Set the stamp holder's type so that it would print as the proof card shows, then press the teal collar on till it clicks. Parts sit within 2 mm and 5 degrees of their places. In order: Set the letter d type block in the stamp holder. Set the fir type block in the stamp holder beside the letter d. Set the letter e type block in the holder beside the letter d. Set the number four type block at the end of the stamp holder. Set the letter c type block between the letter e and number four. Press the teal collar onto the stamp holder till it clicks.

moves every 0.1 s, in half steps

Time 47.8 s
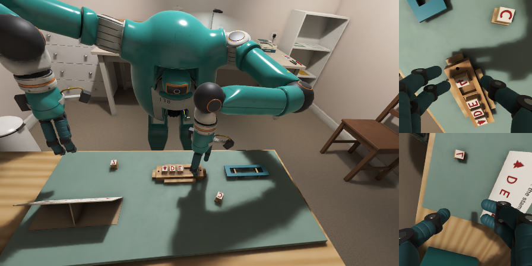C539 R421586332500600500547500412042t500470646i512530646m488529647e363515376 L508608339500600500464500407047t500530645i512460646m488471647e576558369

L537468455500528500500i500505500
L548476444500536500500i500506500
L555486435500542500500i500507500
L553500439500540500500i500507500m500501500
L544510447500536500500
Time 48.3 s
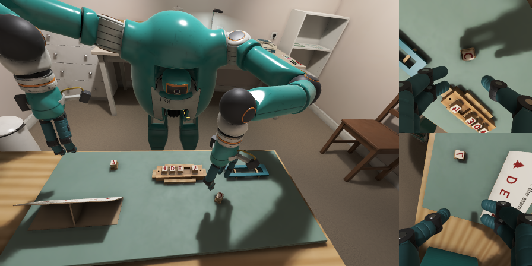C539 R421586332500600500547500412042t500470646i512530646m488529647e363515376 L521605324500600501435500424044t500531645i512469646m488471647e580553370

L531514462498526500500
L521516477498516500500
L512514489498508500500
L505512497
hold
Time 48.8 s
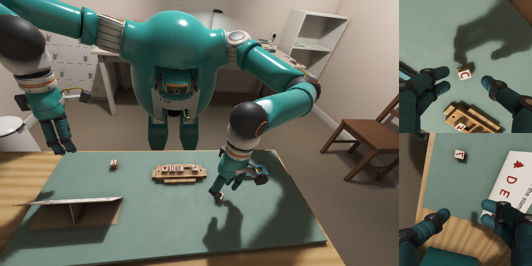C539 R421586332500600500547500412042t500470646i512530646m488529647e363515376 L526608319500600500427500432043t500531645i512470646m488471647e580554370

L498502500
hold
hold
L500510500
L500522502
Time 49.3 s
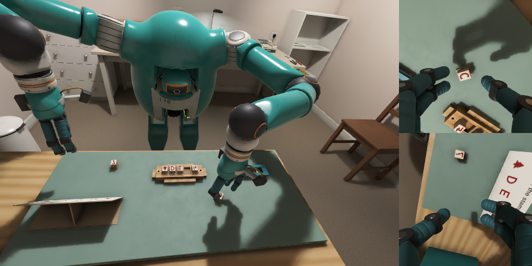C539 R421585332500600500547500412042t500470646i512530646m488529647e363515376 L525609319500600500427499431043t500531645i512470646m488471647e580554370

L500536502
L500540502
L500532502
L500518500
L500508500
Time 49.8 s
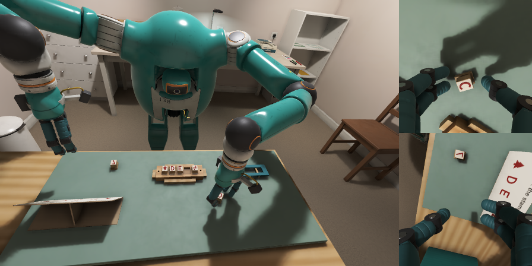C539 R421586332500600500547500412042t500470646i512530646m488529647e363515376 L525617319500600500427500431043t500531645i512470646m488471647e580558371

L500504500
hold
hold
Lt500491500i500497500m500509500
Lt500485500m500514500
hold
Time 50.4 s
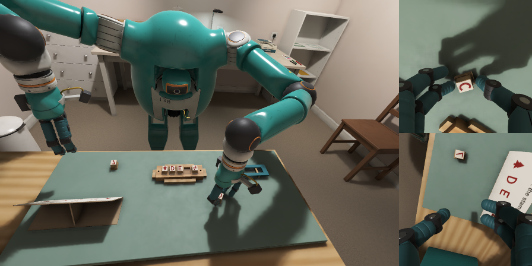C539 R421586332500600500547500412042t500470646i512530646m488529647e363515376 L525617319500600500427499431029t500520645i512468646m488480647e580559371

hold
hold
Lt500497500m500504499
Lm500507498
Lt500495499m500508497
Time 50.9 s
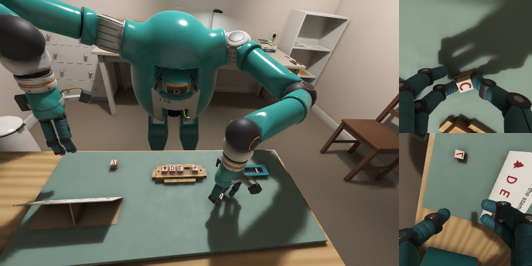C539 R421586332500600500547500412042t500470646i512530646m488529647e363515376 L525617319500600500427499431024t500517646i512468646m488484647e580559371

Lm500510497
Lt500494498m500511496
Lm500512496
hold
hold
L500492500
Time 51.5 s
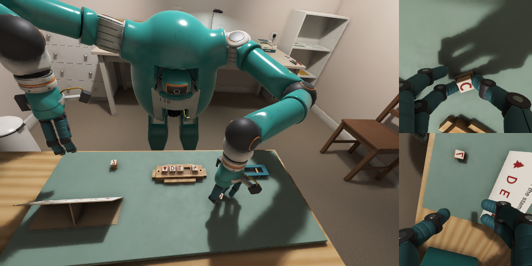C539 R421586332500600500547500412042t500470646i512530646m488529647e363515376 L525617319500600500427500431023t500516646i512468646m488485647e580559371

L498484500500504500500
L495476503500512498500
L491474509500522498500
L484472512500540500500
L480474515502554500500
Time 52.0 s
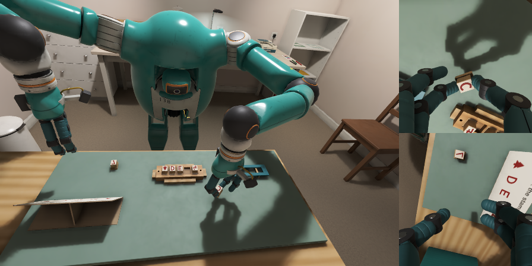C539 R421586332500600500547500412042t500470646i512530646m488529647e363515376 L523611321500600500413500450023t500516646i512468646m488485647e580556370

L475480521502570500500
L468488524500582500500
L466492528500588500500
L466494528502590500500
L466494528502590500500
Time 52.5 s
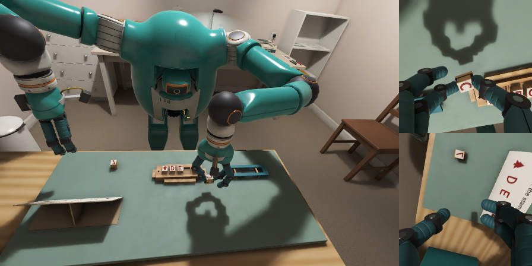C539 R421586332500600500547500412042t500470646i512530646m488529647e363515376 L515608328500600500402500518023t500516646i512468646m488485647e578553369

L466494528500590500500
L466496528500590500500
L466496528500592500500
L466494526500590500500
L466494526500590500500
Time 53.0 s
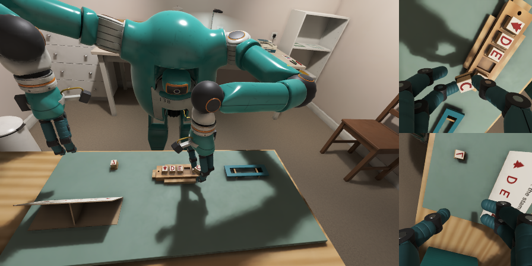C539 R421586332500600500547500412042t500470646i512530646m488529647e363515376 L505606336500600500457500590023t500516646i512468646m488485647e574552367

L468496526502588498500
L470500524502582498500
L475506521500570500500
L479512517500556500500
L486516512500538500500
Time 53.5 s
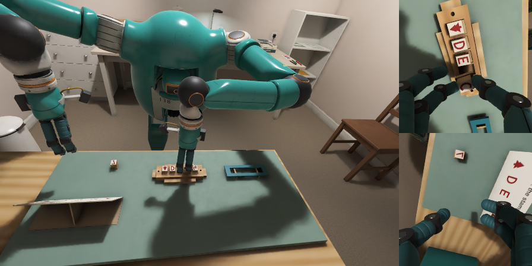C539 R421586332500600500547500412042t500470646i512530646m488529647e363515376 L498608342500600500521500598023t500516646i512468646m488485647e569552365

L491516507500524500500
L495516503
L498512500
hold
L500502500
hold
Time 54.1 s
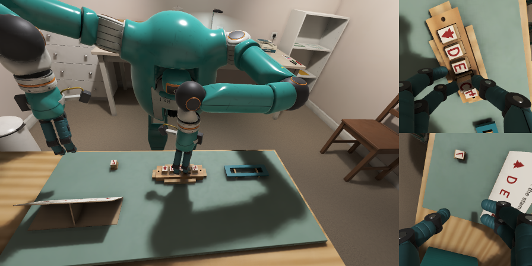C539 R421586332500600500547500412042t500470646i512530646m488529647e363515376 L497611342500600500527500596023t500516646i512468646m488485647e569554365

hold
L502502500500502500500
L502504500500504500500
L500506500
L500504500500502500500
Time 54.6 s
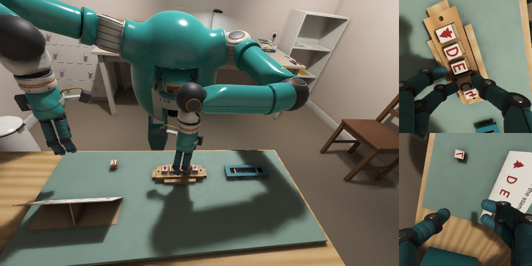C539 R421586332500600500547500412042t500470646i512530646m488529647e363515376 L497612342500600500529500596023t500516646i512468646m488485647e569554365

L500502500
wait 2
L500502500
L500504500500498500500
L500506500
L500510500
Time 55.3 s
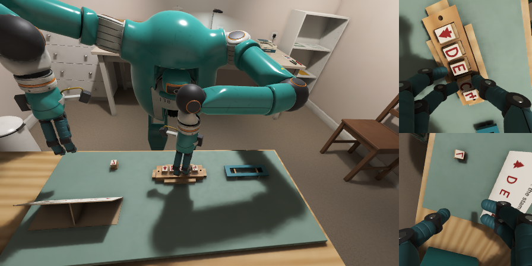C539 R421586332500600500547500412042t500470646i512530646m488529647e363515376 L497612342500600500529500596023t500516646i512468646m488485647e569555365

L500510500
L500508500
hold
hold
hold
L500500500500498500500t500499500m500501500
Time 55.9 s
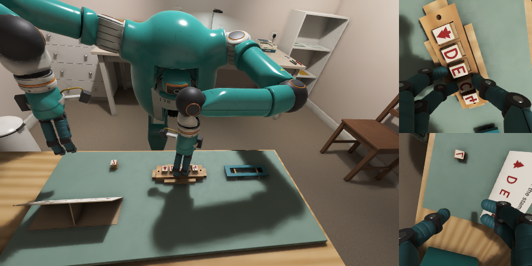C539 R421586332500600500547500412042t500470646i512530646m488529647e363515376 L497614342500600500529500596023t500516646i512468646m488485647e569556365

Lt500499500m500501500
Lt500501500i500498500m500499500
Lt500503499i500497500m500498499
L500492500t500504499i500495500m500497499
L502484500t500512499i500492500m500488499
